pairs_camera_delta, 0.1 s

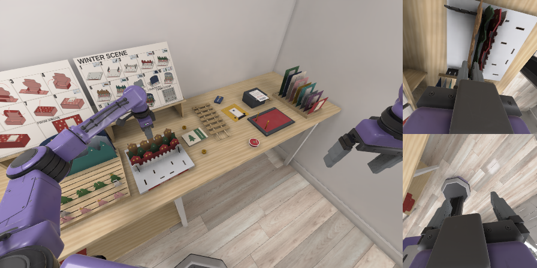R 372 72 398, 0 67 74, 99 12 -11, 94. L -244 2 749, -1 68 73, 53 63 -57, 13. Base. Camera 703, 0 -68 -74

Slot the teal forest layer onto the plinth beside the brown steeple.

R: position x=+0 y=+0 z=+0 | L: position x=-1 y=-20 z=-23 | base forward=+0 left=+0 turn_left=+0.0
